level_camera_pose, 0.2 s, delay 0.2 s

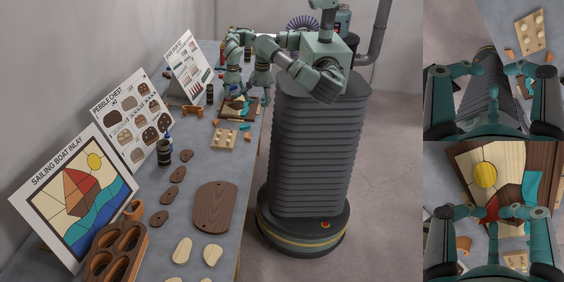R 99 927 1785, -1 100 0, 54 1 -84, 23, tips 0 -22 132, 16 9 133, -17 9 133. L 191 757 1406, 0 100 0, -99 0 12, 37, tips 0 27 133, 23 -14 133, -23 -13 132. Base. Camera 981, 0 55 83, 100 0 0
R525732696499600500554501416023t500500500i500500500m500500500 L548689601500600500401500512037t500500500i500500500m500500500 B500500500

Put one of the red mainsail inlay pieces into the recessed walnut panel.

R525733696499600503553503415019t500501499i499498499m501498499 L548689601500600500401500512038t500499500
